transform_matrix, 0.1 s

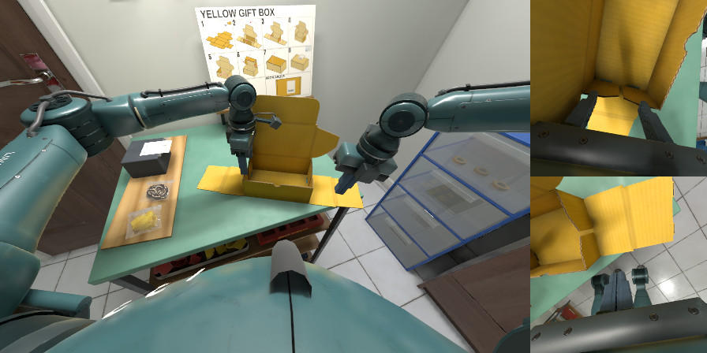R 411 -156 865, 1 20 -98, -4 -98 -20, 0. L 504 105 848, 0 0 -100, -100 4 0, 65. Base. Head 6 47. Camera 107 8 1218, 68 7 -73, 10 -100 0
right matrix: 0.999 -0.039 0.008 0.411 -0.040 -0.980 0.196 -0.156 0.000 -0.196 -0.981 0.865; gripper: 0.000
left matrix: -0.045 -0.999 -0.001 0.504 -0.999 0.045 -0.001 0.105 0.001 0.001 -1.000 0.848; gripper: 0.065
base: 0.000 0.000 0.000
head: 0.100 0.822

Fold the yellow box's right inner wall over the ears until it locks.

right matrix: 0.999 -0.040 0.002 0.436 -0.040 -0.996 0.083 -0.219 -0.001 -0.083 -0.997 0.851; gripper: 0.005
left matrix: -0.048 -0.999 -0.010 0.502 -0.999 0.048 0.000 0.103 0.001 0.010 -1.000 0.837
